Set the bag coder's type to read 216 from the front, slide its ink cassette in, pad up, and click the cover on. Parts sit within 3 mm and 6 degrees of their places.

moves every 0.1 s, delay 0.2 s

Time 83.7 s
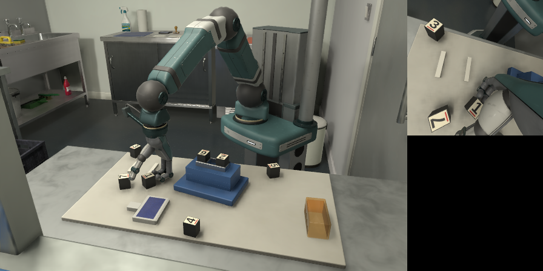C525 R458618435455580461560560553052t515500624i523567595m505569600e514525505

Rt499512500
Rt496510501
Rt496511500
Rt498510500
Rt500510500
Rt501510500
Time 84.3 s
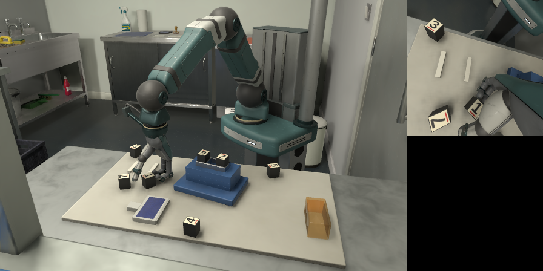C525 R458618435455580461560560553042t512511625i523567595m505569600e514525505

Rt501510499
Rt501510499
Rt501510499
Rt502510498
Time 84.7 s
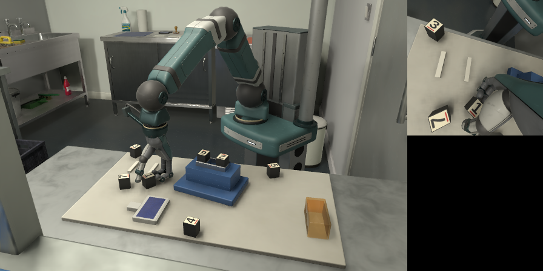C525 R458618435455580461560560553029t513524624i523567595m505569600e514525505

Rt502510498
Rt502509498
R500499500t501509498
R500494500t501509498i500499500m500499500
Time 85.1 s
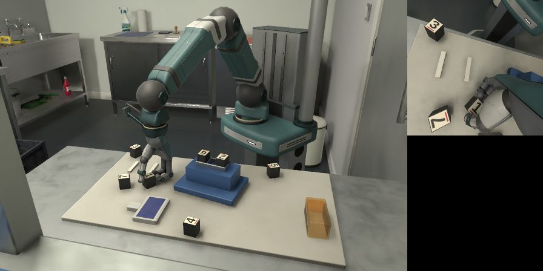C525 R458618435455580461560560553022t514532623i523568595m505570600e514525505

R500486500500501500500t501509498
R501473500499502500500
R504463500500506500500
R510465500500516500500
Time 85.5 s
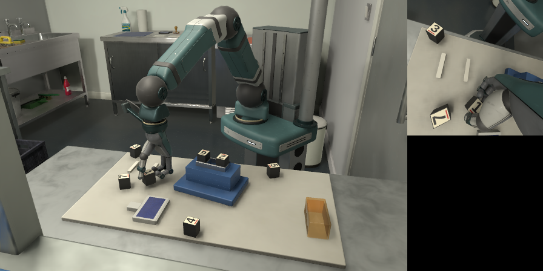C525 R458612435454580461561560552021t514532624i523568595m505570600e515524506

R516474499500525500500
R519484498500531500500
R520489498500533500500
R520492499500534500500
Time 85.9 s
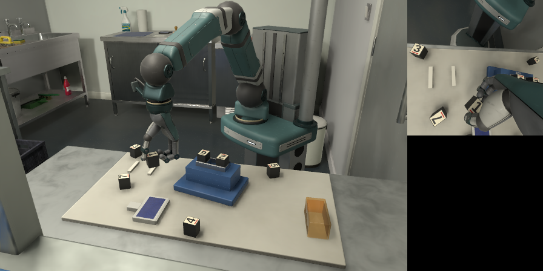C525 R462601435445580474572560534021t514533624i523568595m505570600e518522508

R520493499500534500500
R520493499500534500500
R520493499500534500500
R519492499500534500500
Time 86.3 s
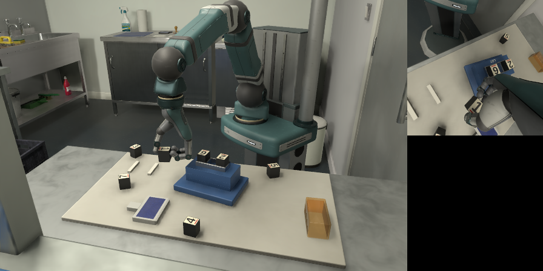C525 R471597435440580504580560495021t514533624i523568595m505570600e521521508

R519492499500534500500
R519492499500534500500
R519492499500534500500
R518493499500534500500
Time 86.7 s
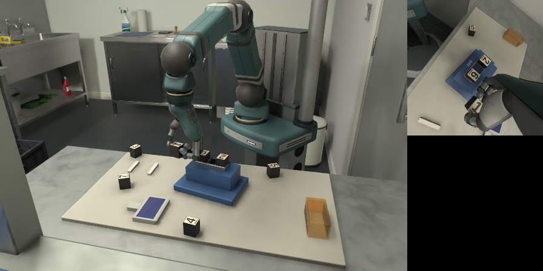C525 R481594436451580535564560453021t514533624i523568595m505570600e524520507

R517493499500534500500
R518492499500534500500
R518492499500534500500
R518493499500534500500
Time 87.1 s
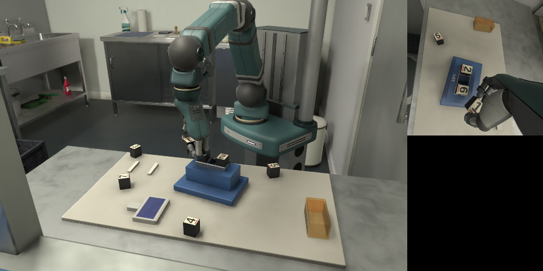C525 R488591436471580553538560430021t514533624i523568595m505570600e525520508

R517493499500534500500
R517492499500534500500
R517494500500533500500
R515502500500528500500
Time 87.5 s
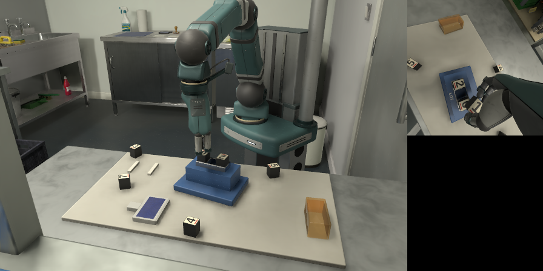C525 R498587436504580560494560420021t514533624i523568595m505570600e528518510

R511510500500522500500
R506515500500513500500
R502514500
R501509500
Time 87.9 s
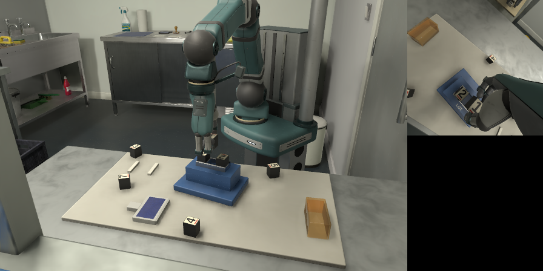C525 R504590436523580555469560426021t514533624i523568595m505570600e529517512

R500503500500500500500
hold
hold
R500505500500499500500
R500510501500497500500
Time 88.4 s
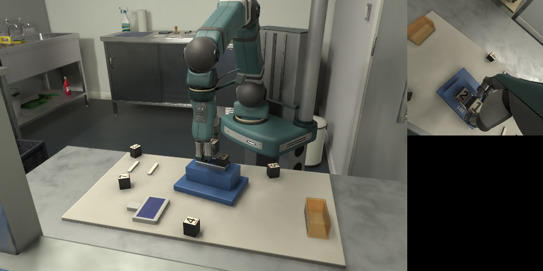C525 R504593436524580555469560427021t514533624i523568595m505570600e529517511

R500514501
R500515500
R500514500
R500511500
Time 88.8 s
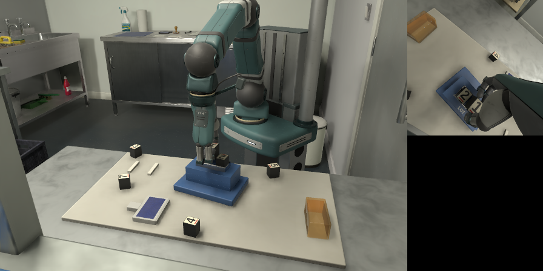C525 R504596436522580556470560426021t514533624i523568595m505570600e529517511

R500508500
R500507500
hold
hold
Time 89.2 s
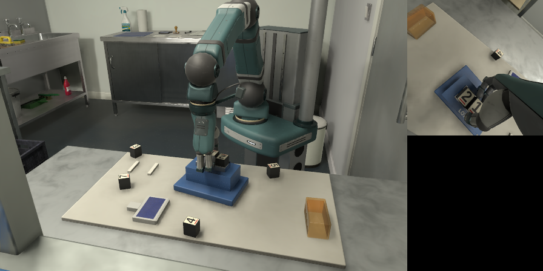C525 R504602436522580556471560426021t514533624i523568595m505570600e528518509

hold
Rt504491501i500499500m500499500
Rt503490501i500499500
Rt503490501i500501500m500501500
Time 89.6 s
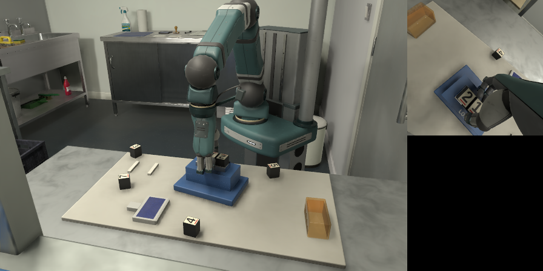C525 R504602436522580556471560426021t514532624i523568595m505570600e528518509

Rt502490501i500501500m500501500
Rt500491500
Rt499491500
Rt498491500
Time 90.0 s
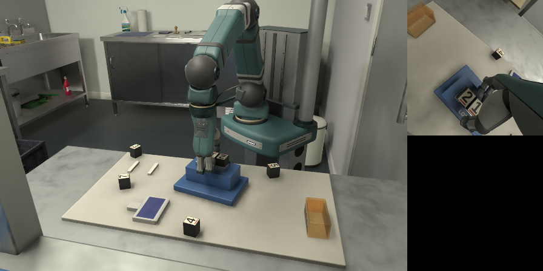C525 R504602436522580556471560426032t518522625i523568595m505570600e528518509

Rt498490500
Rt498491499
Rt499493499
Rt499495500
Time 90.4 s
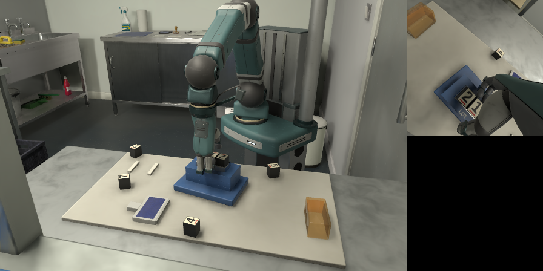C525 R504602436522580556471560426043t517511625i523568595m505570600e528518509

hold
R500499500t500496500
R500494499
R498488498500501500500
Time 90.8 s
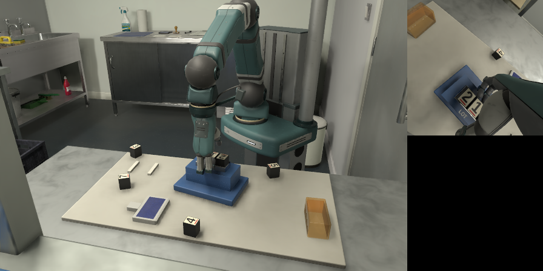C525 R504602436522580556471560426052t515502625i523568595m505570600e528518509

R492482497500506500500t500499500
R484481496500513500500
R473491494501522500500
R465503491501530500500
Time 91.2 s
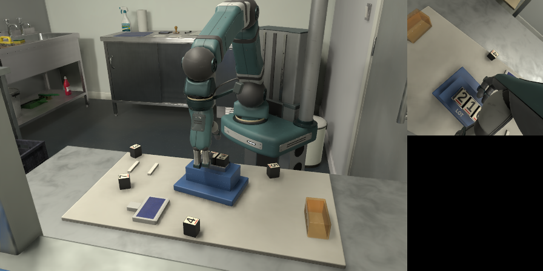C525 R502597435525580554466560428054t515500624i523568595m505570600e528518510

R460510490500533500500
R461510491500534500500
R462510491500534500500
R463511490499534500500
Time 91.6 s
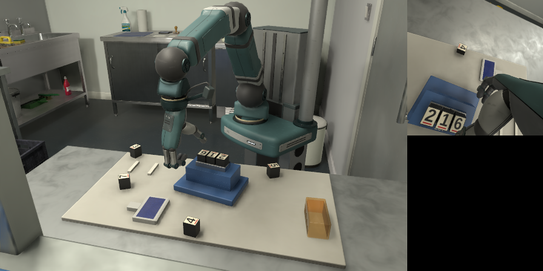C525 R488598431546580539439561449054t515500625i523568595m505570600e521522505

R464511489499534501500
R465511488499534501500
R466511487500534500500
R468511487500533500500
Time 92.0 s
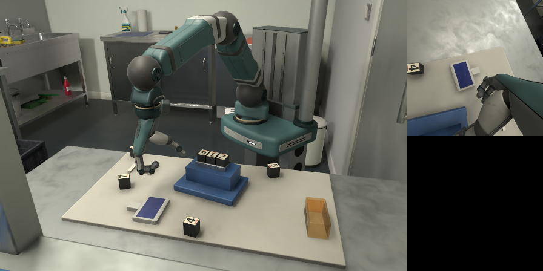C525 R472602425559580511422560486054t515500625i523568595m505570600e513528501

R472510488500528500500
R478509489499522501500
R487511493499514501500
R494512497500507500500
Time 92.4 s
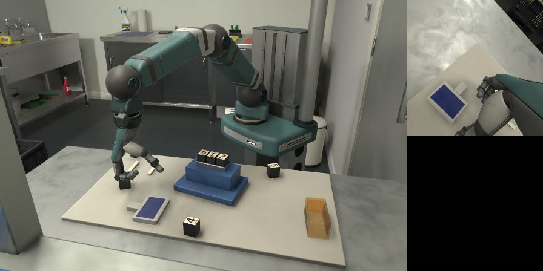C525 R459607418558580485423560521054t515500625i523568595m505570600e505537496

R498508499
hold
hold
hold
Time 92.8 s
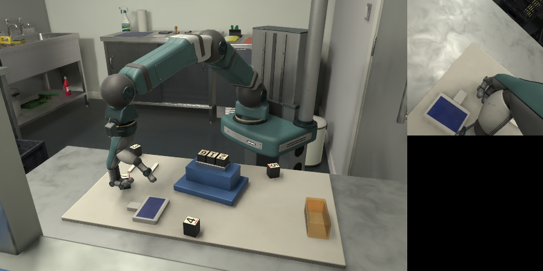C525 R457611417557580479426560529054t515500625i523568595m505570600e503540494

hold
Rt513490499i500493503m500493503
hold
Rt513490498i499493503m500493503
Rt513493497i499493502m500492500
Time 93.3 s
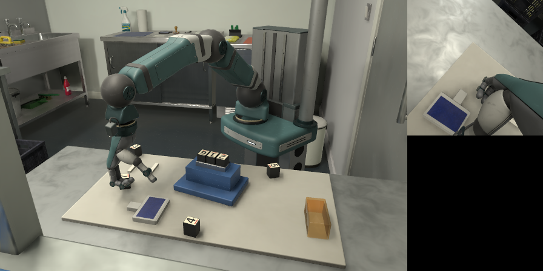C525 R457610417556580479425560528057t525493624i523563598m505565603e503540494

Rt513496497i499493502m500491498
Rt512497497i499493502m500491497
Rt512499497i499493501m500491496
Rt512500497i499493501m500492496
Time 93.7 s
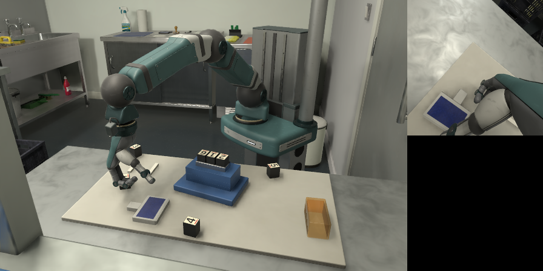C525 R457610417556580479425560528054t540486621i522555600m505555602e503540494

Rt511500497i499493501m500492496
Rt510501497i500493500m500492495
Rt510501497i500493500m501492495
Rt509501497i500493500m501492494
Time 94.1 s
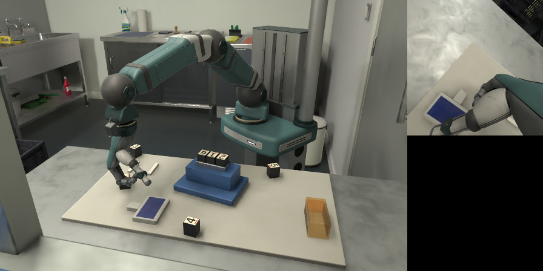C525 R457610417556580479425560528046t552486618i521548602m505546597e503540494

Rt503511501i500493499m500493494
Rt512519498i499493499m500493494
Rt510529500i499493499
Rt506528501i499496501
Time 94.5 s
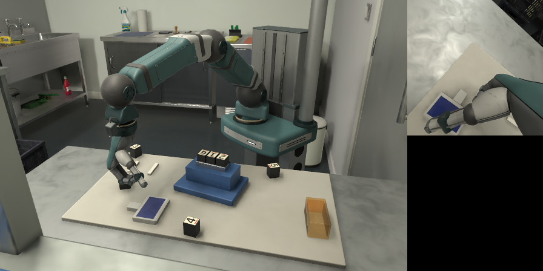C525 R457610417556580479425560528031t561492616i521539601m506537590e503540494

Rt503526500i500499503m500499499
Rt503520498i500501504
Rt504514496i500501504
Rt504509495i500502504
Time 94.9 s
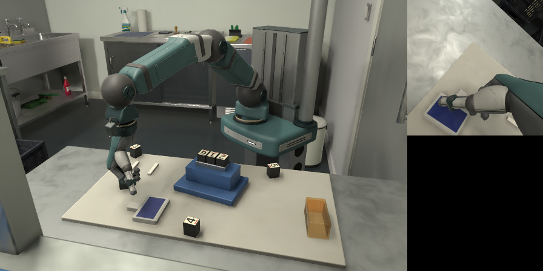C525 R457610417556580479425560528000t571524616i520534603m506533587e503540494

Rt503506496i500502504
Rt501506497i500502504
Rt499506498i500502504
Rt498506499i500502504
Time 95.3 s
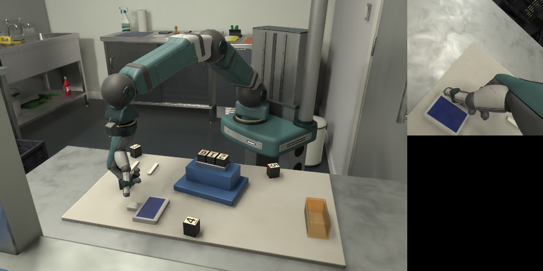C525 R457610417556580479425560528000t576536610i520537608m506533587e503540494

Rt498505499i500503504
Ri500503504
Ri500503504
Ri500503503
hold
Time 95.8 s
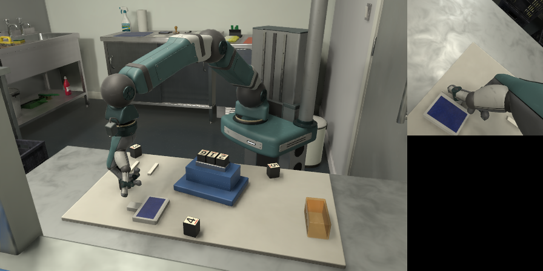C525 R457610417556580479425560528000t574543609i520540614m506533587e503540494

hold
R500507500
R500515500
R500523500
R500527500
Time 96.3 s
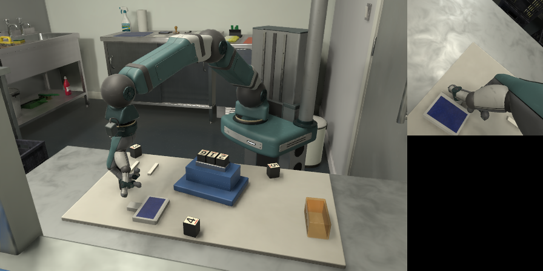C525 R457611417556580479425560528000t573544609i520543617m506533587e503540494

R500522499
R499514497
hold
R499502499
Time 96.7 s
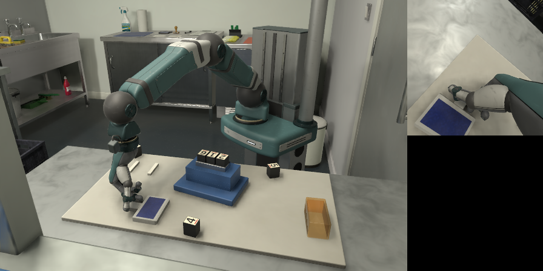C525 R457622416557580479425560528000t573544609i520543617m506533587e502543492

Ri501500501
hold
Rt486507504i501501501
Rt478509506
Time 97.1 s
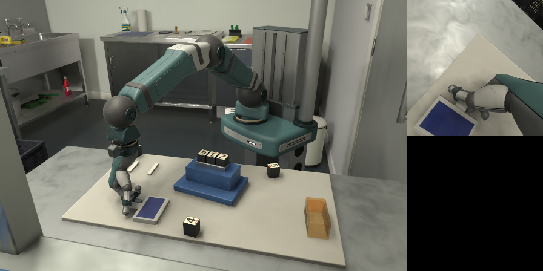C525 R456623416556580479425560528000t573544609i520543617m506533587e502543492

Rt479508505i499502501
Rt479505504
Rt479503504
R501501501500500500500t480502504i499502500
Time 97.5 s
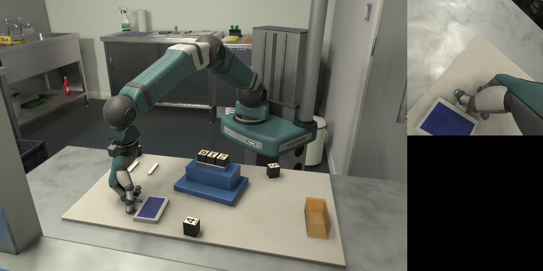C525 R456623416556580479425560528000t558549614i520543618m506533587e502543492

Rt484501504i500501499
Rt489500503i501501499
Rt496498502i501500499
Rt500497501i501499499
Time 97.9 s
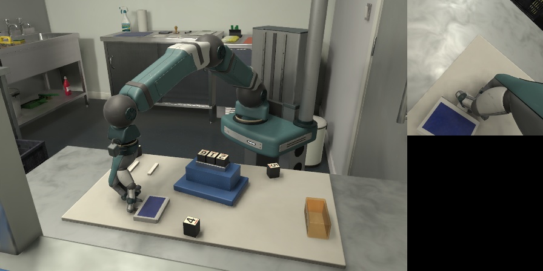C525 R456622416556580479425560528000t555549614i519544618m506533587e502543492

hold
Rt493508500i500500501
Rt492511499i500499502
R500499500t490512498
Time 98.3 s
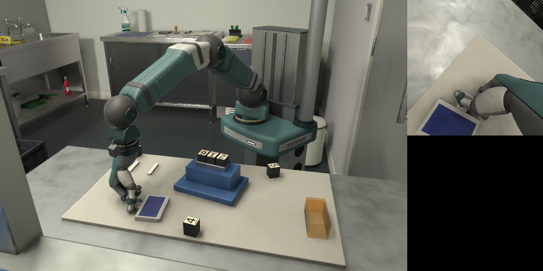C525 R457623416556580479425560528000t558546613i520543617m506533587e502543492

R500495500t490510499
R500491500t490508500
R500487500t492506500i500497498
R500488500
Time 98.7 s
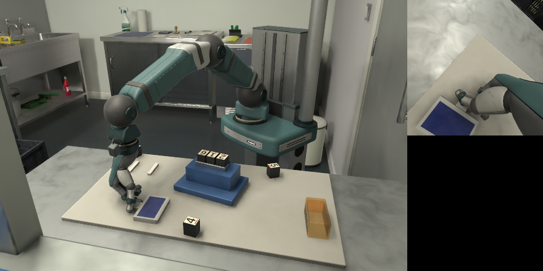C525 R457622416556580479425560528000t557550613i520544619m506533587e502543492

R500492500
hold
hold
hold
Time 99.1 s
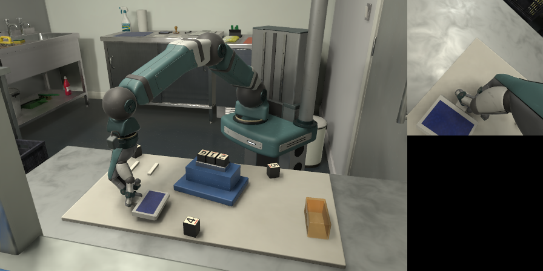C525 R457618416556580479425560528000t558550613i521543619m506533587e502542493

R499493500
R499484500
R500470501500499500500
R501459501500497500500
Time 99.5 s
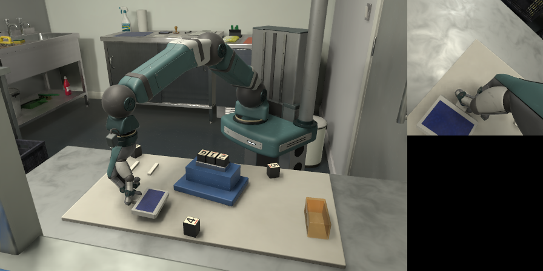C525 R456614416556580479425560528000t558550613i521543618m506533587e503541493

R503455502500488500500
R505459503501477500500
R507474502501470499500
R508490502501467499500
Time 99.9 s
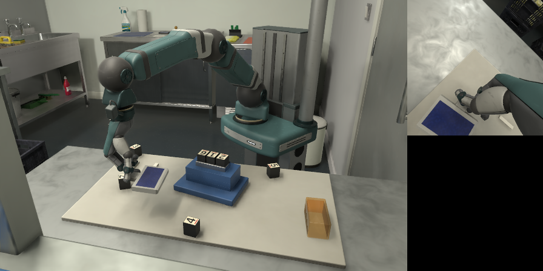C525 R458597417559580489421560514000t558550613i521543618m506533587e503540494

R509498501501466499500
R511498501500465499500
R513498500500465499500
R514498500500466499500
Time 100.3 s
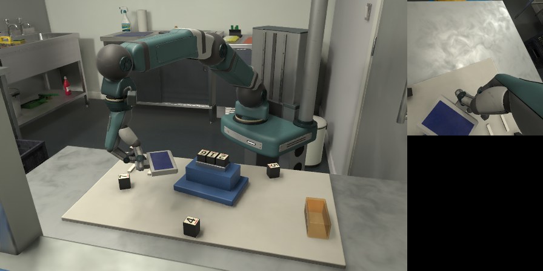C525 R462594419558579520425561476000t558550613i521543618m506533587e504542491

R515499500500466499500
R516498501500465499500
R518498501500465499500
R519498501500466499500
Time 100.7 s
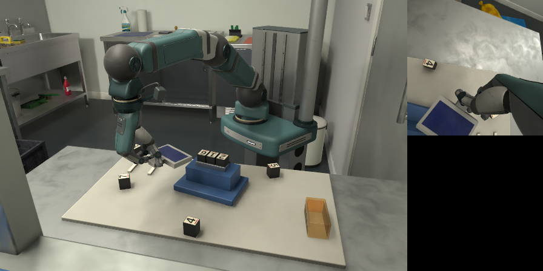C525 R467593420541579546447562442000t558550613i521543618m506533587e506542490

R521499501500466499500
R522499502501466498500
R523498504501466498500
R523498505500466499500
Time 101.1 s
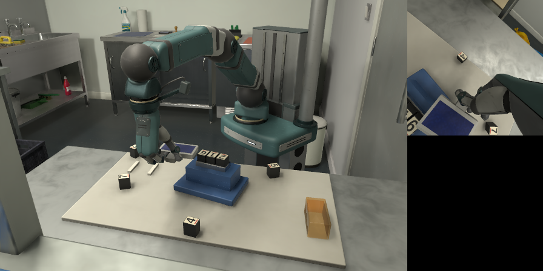C525 R474593421518578559478562425000t558550613i521543618m506533587e510539490

R524497507500465499500
R525498508500465498500
R525498509500466498500
R526498510500466498500
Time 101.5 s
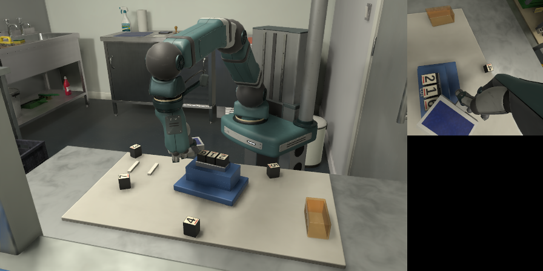C525 R484592424484578561524563426000t558550613i521543618m506533587e519531493

R525498513500466498500
R525498514500466498500
R525497516500466498500
R524497517500466498500
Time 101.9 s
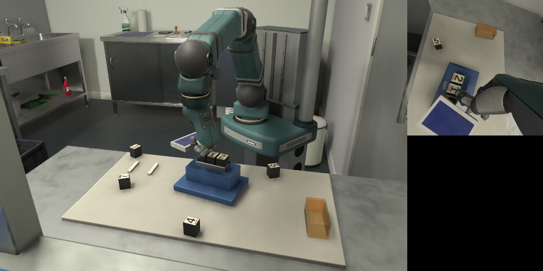C525 R493591428461578548555562444000t558550613i521543618m506533587e525526498

R523498518500466498500
R522498520501466498500
R521497521501466498500
R521497522501466498500
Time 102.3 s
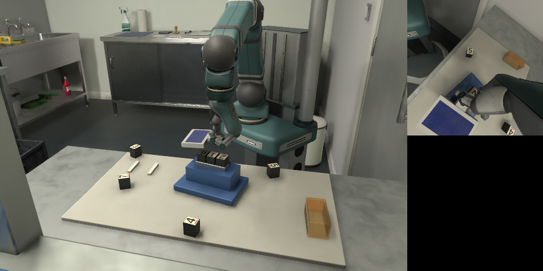C525 R503591434444580523577560478000t558550613i521543618m506533587e532518508

R519497523501466498500
R518497524501466497500
R516497525501466497500
R515497525500466497500
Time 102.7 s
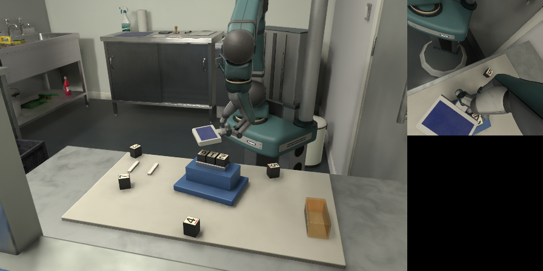C525 R512589444443581490578558524000t558550613i521543618m506533587e538511523

R514498525500466497500
R512502525501466497500
R510520522501470497500
R507538517501476498500
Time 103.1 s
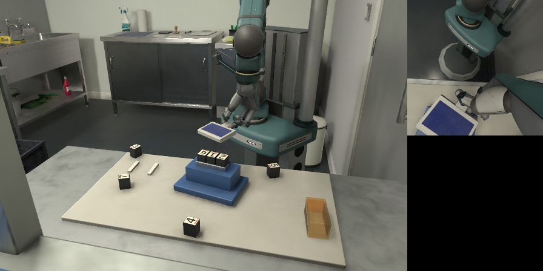C525 R518589452455583467562556556000t558550613i521543618m506533587e541509534

R504546510501486498500
R501545504500495499500
R500534501
R500521500
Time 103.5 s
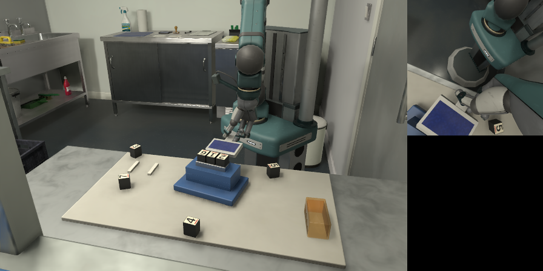C525 R521605458469584457544553572000t558550613i521543618m506533587e542508539

R500509501
hold
R500500500500500500500
hold
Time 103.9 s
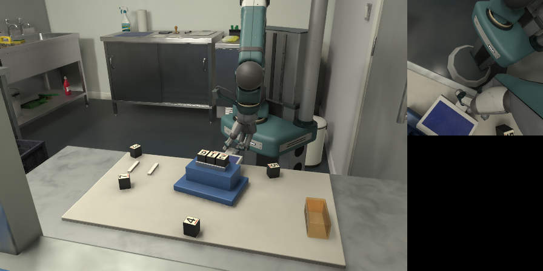C525 R521613458469584456544554572000t558550613i521543618m506533587e541509534

hold
R498499498
R497499495
R497500494499500500500
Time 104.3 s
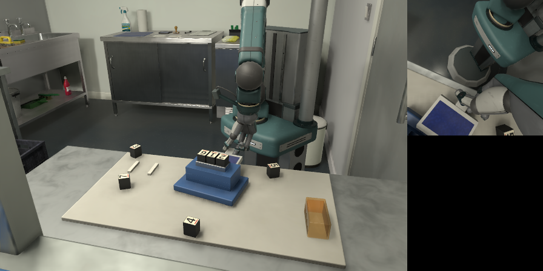C525 R521613458469584456544554572000t558550613i521543618m506533587e541509534

R498500494
R498499495
R497499495
R498500496
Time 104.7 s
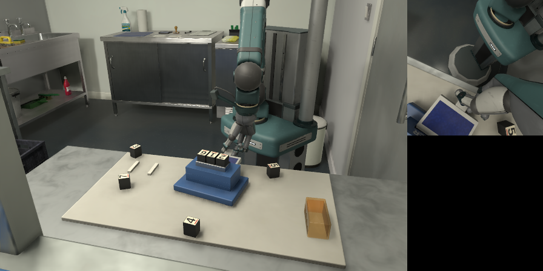C525 R520612455469584456544554572000t558550613i521543618m506533587e540509532

R499500497
R499500498
hold
hold
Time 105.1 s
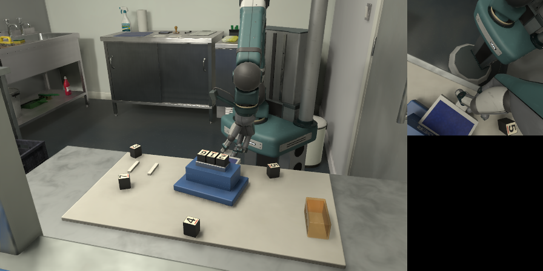C525 R520612454469584456544554572000t558550613i521543619m506533587e540509531

R498503496
R497506494
R495507491
R494506488
R492504484
